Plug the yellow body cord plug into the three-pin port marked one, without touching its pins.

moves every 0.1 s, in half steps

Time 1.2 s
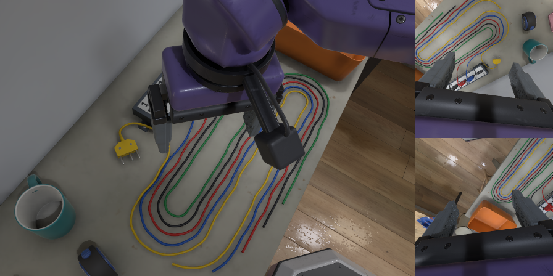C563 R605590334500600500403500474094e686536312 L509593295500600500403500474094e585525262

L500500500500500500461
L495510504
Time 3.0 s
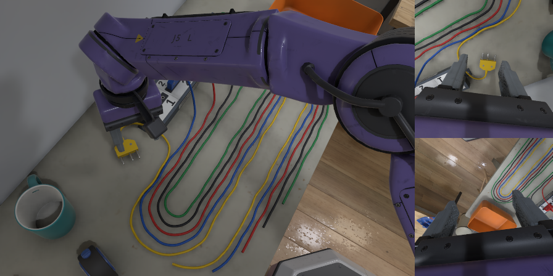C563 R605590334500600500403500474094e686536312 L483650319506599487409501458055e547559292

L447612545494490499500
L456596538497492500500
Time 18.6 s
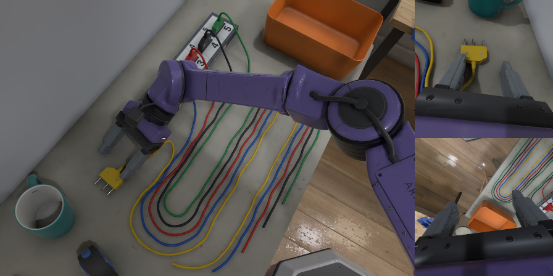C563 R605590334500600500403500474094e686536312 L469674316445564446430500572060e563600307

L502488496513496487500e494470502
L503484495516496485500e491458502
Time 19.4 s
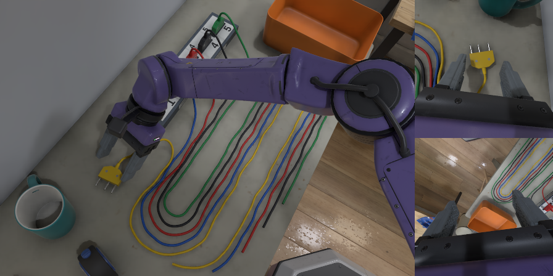C563 R605590334500600500403500474094e686536312 L471670313460579454424500565060e560588307

hold
hold
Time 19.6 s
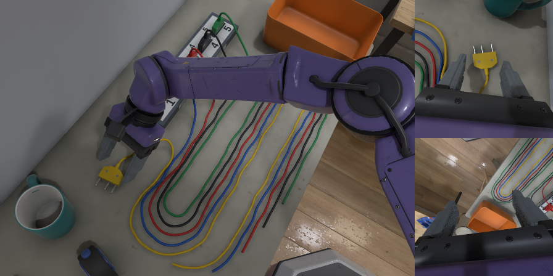C563 R605590334500600500403500474094e686536312 L471670312463581455423500564060e559586306

hold
hold
L499500498498492501500
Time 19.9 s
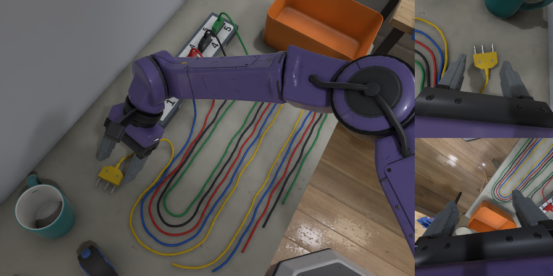C563 R605590334500600500403500474094e686536312 L471670312464582455422500563060e559586306

L496500498495484504500
L492502496492474506500
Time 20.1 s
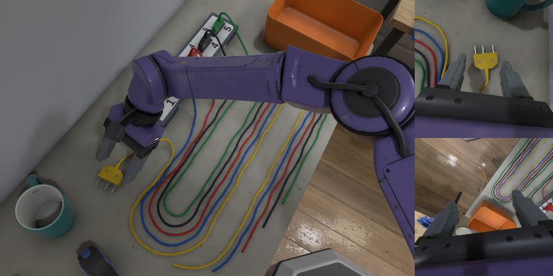C563 R605590334500600500403500474094e686536312 L471670312464582454421500562060e558586306

L491506495489466509500
L488510494486464508500
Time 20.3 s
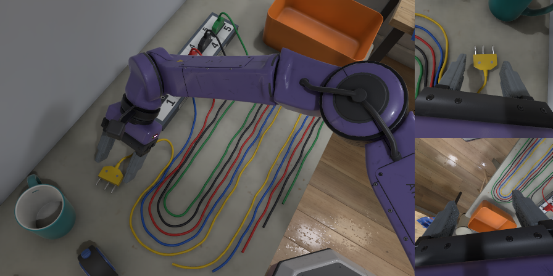C563 R605590334500600500403500474094e686536312 L471670312467580449416500554060e556589305

L489512493486464508500
L490520490488474507500
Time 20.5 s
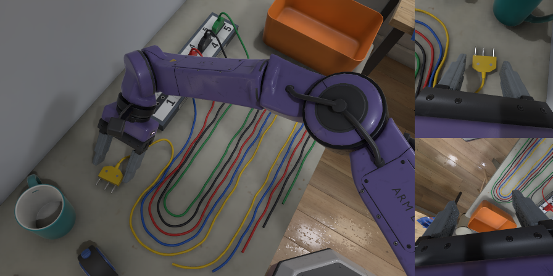C563 R605590334500600500403500474094e686536312 L470671311471577443411500546060e552593304

L491526489489482506500
L495524491
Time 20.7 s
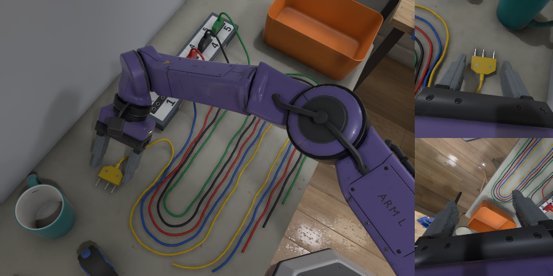C563 R605590334500600500403500474094e686536312 L469673311473575439409500541060e548597302

hold
hold
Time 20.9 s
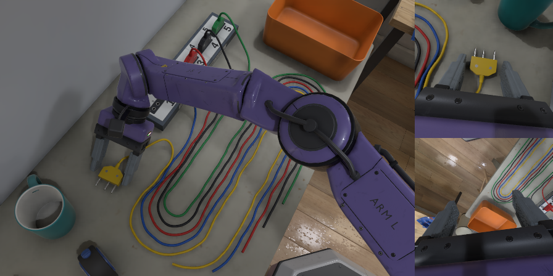C563 R605590334500600500403500474094e686536312 L469674310473573438408500539060e547600301

hold
hold
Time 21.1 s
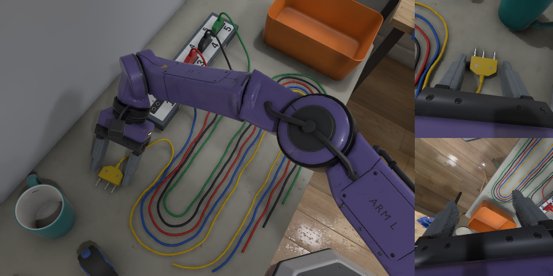C563 R605590334500600500403500474094e686536312 L469675310473573437408500539060e547600301

hold
L500502500500500500496
hold
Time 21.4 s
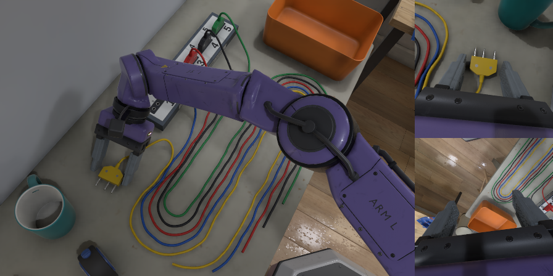C563 R605590334500600500403500474094e686536312 L469675310473573437408500539058e547600301

hold
L499500498500500500496
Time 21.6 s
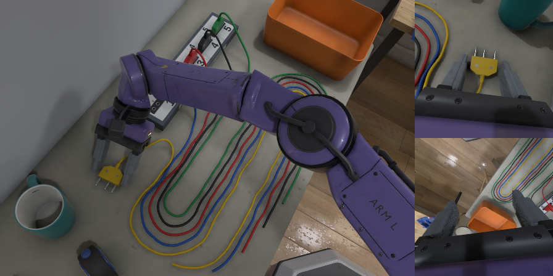C563 R605590334500600500403500474094e686536312 L469675310473573437408500539056e546600301

hold
L499500498500500500496
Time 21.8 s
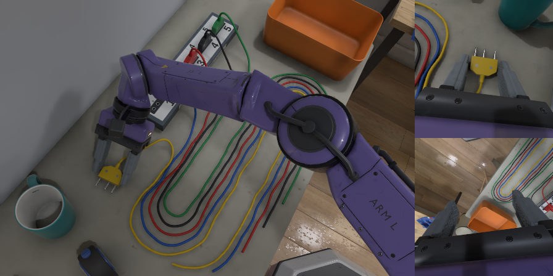C563 R605590334500600500403500474094e686536312 L469675310473573437408500539052e547600301

hold
L500500500500500500496
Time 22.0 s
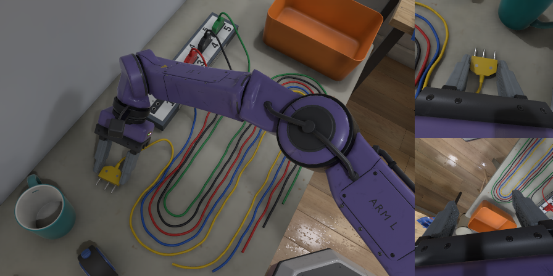C563 R605590334500600500403500474094e686536312 L469675310473573437408500539047e547600301

hold
L500502500500500500496
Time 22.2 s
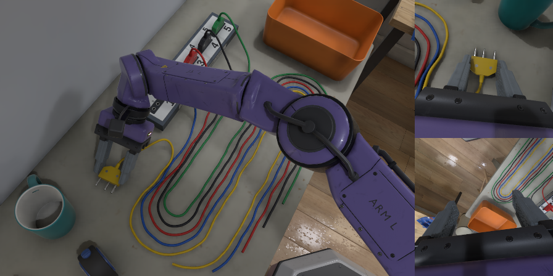C563 R605590334500600500403500474094e686536312 L469675310473573437408500539045e546600301

hold
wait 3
L500484500500502500500
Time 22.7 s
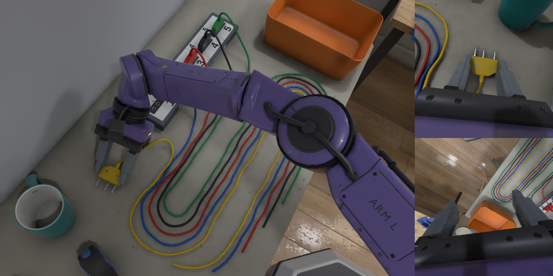C563 R605590334500600500403500474094e686536312 L469675310473573437408500539044e546600301

L503466503502504499500
L508438514507516497500
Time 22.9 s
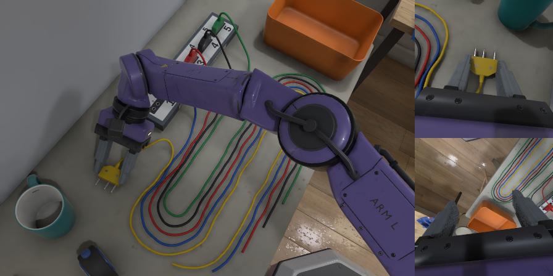C563 R605590334500600500403500474094e686536312 L469673310473573438408500539044e547599301

L516422526514530492500e567412529
L528426544526552484500
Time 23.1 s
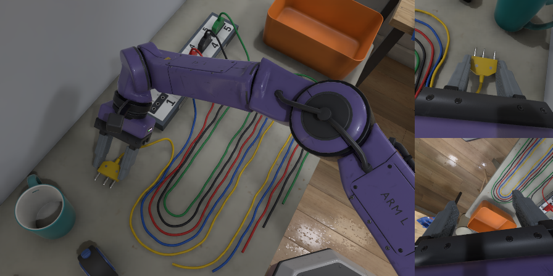C563 R605590334500600500403500474094e686536312 L469668311471575441410500544044e551593304

L538440560532570476500
L542458571538586467500
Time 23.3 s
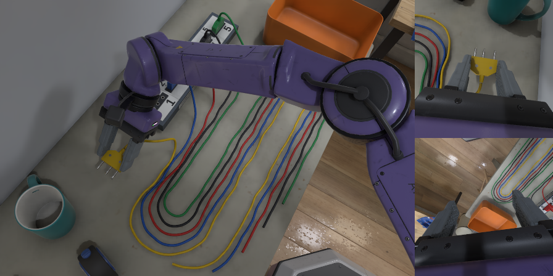C563 R605590334500600500403500474094e686536312 L471664314468579448416501554044e558584306

L545470579536594461500
L547478580533598455500
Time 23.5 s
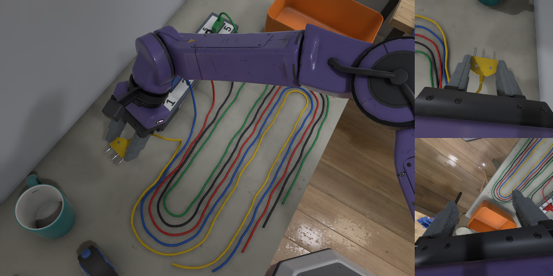C563 R605590334500600500403500474094e686536312 L474661319465587464429501571044e561575305

L549482584528600452500e461402449
L550484585523600448500e438428445
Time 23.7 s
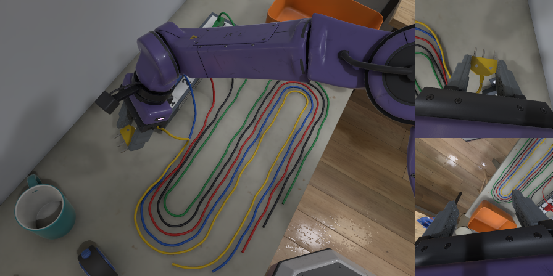C563 R605590334500600500403500474094e686536312 L478659327470594483455501589044e559566301

L550482585517600445500e419460447
L549484586509600444500
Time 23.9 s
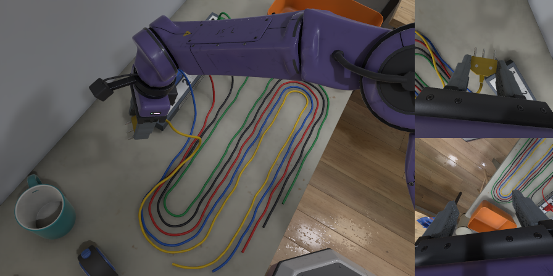C563 R605590334500600500403500474094e686536312 L482658333480598494480502598044e554562297

L549486584502598442500
L544494577496590447500
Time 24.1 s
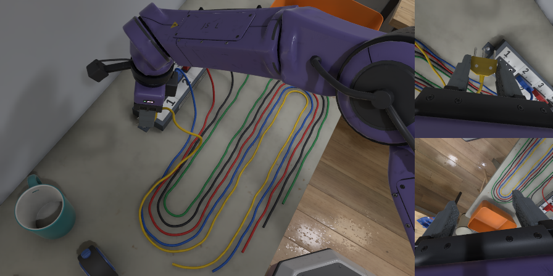C563 R605590334500600500403500474094e686536312 L486657340494600499505501600044e548563295

L537504568492582452500
L528516554490566462500
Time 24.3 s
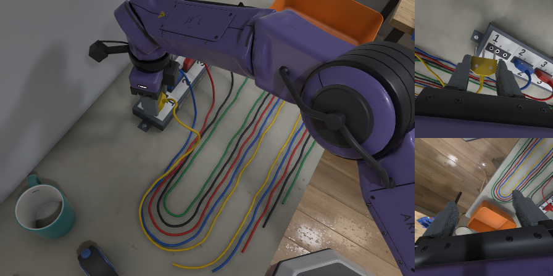C563 R605590334500600500403500474094e686536312 L490657346507600497528501596044e542569294

L520524538490552472500
L512522521493534482500
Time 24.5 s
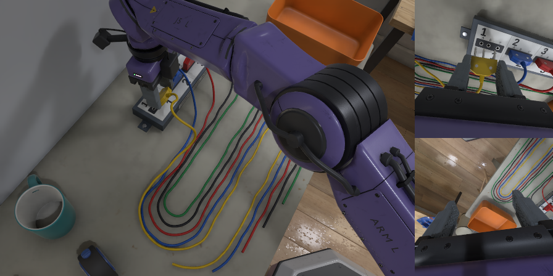C563 R605590334500600500403500474094e686536312 L492659350515599493543500590044e538579294

hold
hold
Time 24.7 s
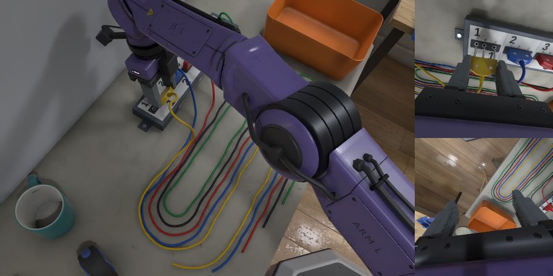C563 R605590335500600500403500474094e686536312 L492660351518598490549500587044e536586294

hold
hold
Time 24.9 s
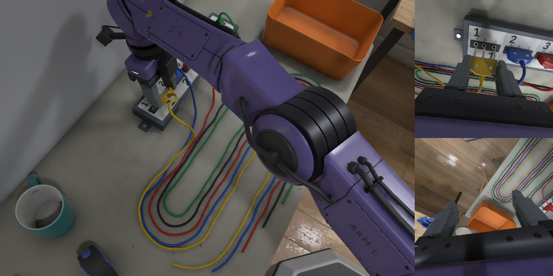C563 R605590334500600500403500474094e686536312 L493661351518598490550500587044e536588294

hold
L497506500500500500509
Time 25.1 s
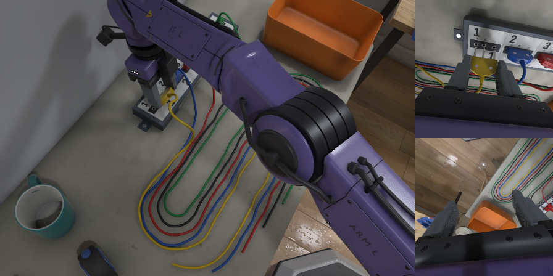C563 R605590334500600500403500474094e686536312 L493661351518598490550500586044e536588294

L494510499502502499500
L496514501
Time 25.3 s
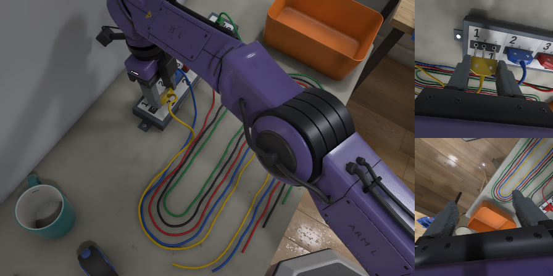C563 R605590334500600500403500474094e686536312 L492661351518598490550499586044e536589294

L499514498
L502514499500500500509
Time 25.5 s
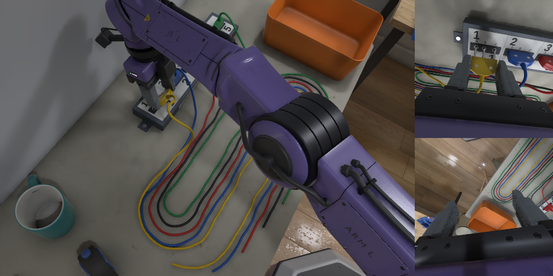C563 R605590334500600500403500474094e686536312 L492662351519598490551499586045e535591294

L502510499
L503510500
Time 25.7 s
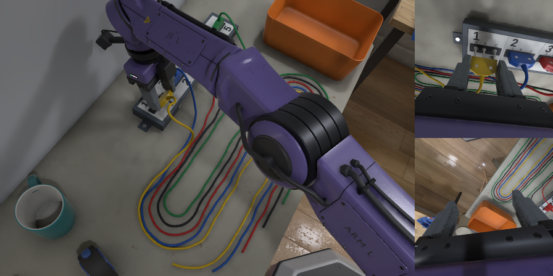C563 R605590334500600500403500474094e686536312 L492663351519598490551499586045e535591294

L503508500
L502508499
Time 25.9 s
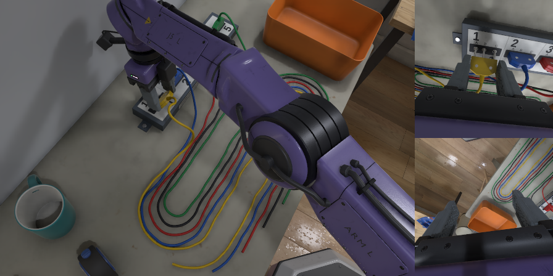C563 R605590334500600500403500474094e686536312 L492664351518598490551499586045e535591294

hold
L500506500
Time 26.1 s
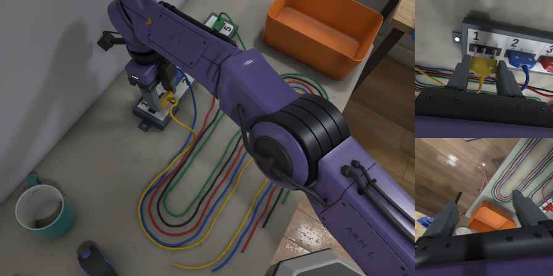C563 R605590334500600500403500474094e686536312 L492664351518598490551499586045e535591294

hold
hold
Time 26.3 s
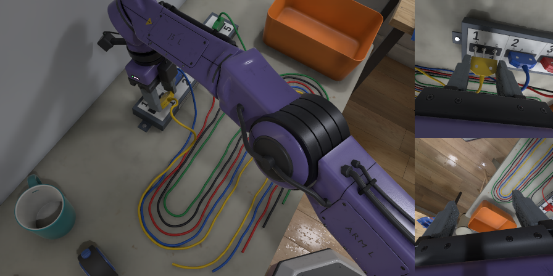C563 R605590334500600500403500474094e686536312 L493664351519598490551499586045e535591294

L500504500
L499504498
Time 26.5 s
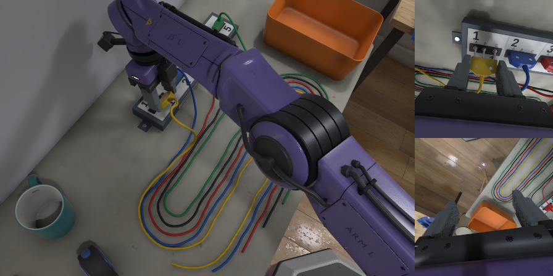C563 R605590334500600500403500474094e686536312 L493664351519598490551499586045e535591294

L496502501503500503500
L493502503504500505500
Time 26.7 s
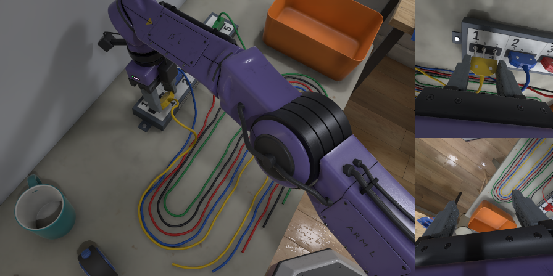C563 R605590334500600500403500474094e686536312 L493664351518598490551499586045e536590294

L487500506506500508500
L486500508507500512500
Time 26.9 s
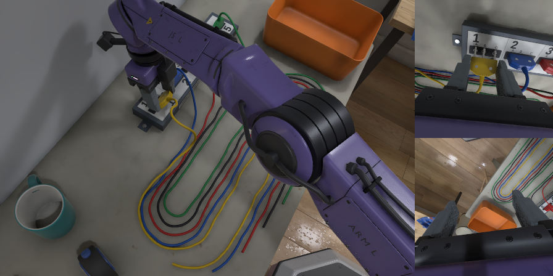C563 R605590334500600500403500474094e686536312 L492664351517598492551499586045e536589294

L485500510508500514500
L485500510510500515509
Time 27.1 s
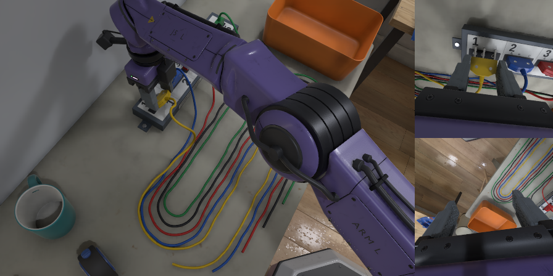C563 R605590334500600500403500474094e686536312 L490665352513599494551499586045e537586295

L482500509510500515500
L483502508508500514500
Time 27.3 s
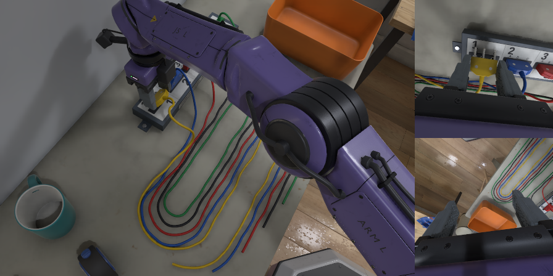C563 R605590334500600500403500474094e686536312 L489665352509600497551498586045e537584295

L488502507506500511500
hold
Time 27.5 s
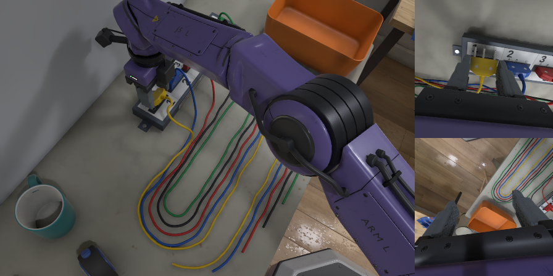C563 R605590334500600500403500474094e686536312 L488665353507600498551498586045e538582295

L497500503
hold
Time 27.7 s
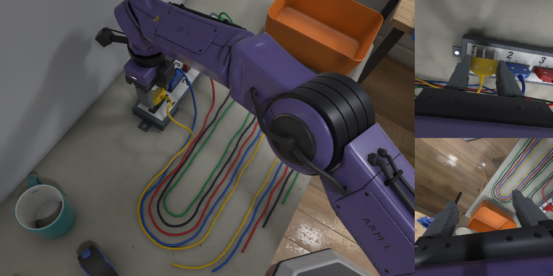C563 R605590334500600500403500474094e686536312 L488665353505600499551499586045e538582295

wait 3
L502494499499500498500
L506490498497500497500
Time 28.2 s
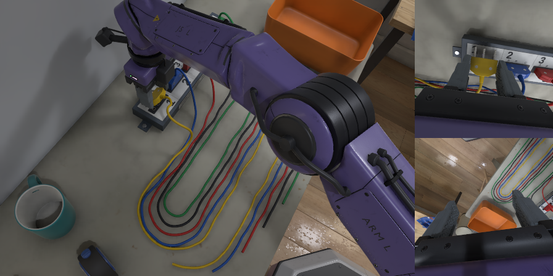C563 R605590334500600500403500474094e686536312 L488665353505600498551499586045e538582295

L512486493495500494500
L521484488493500488500
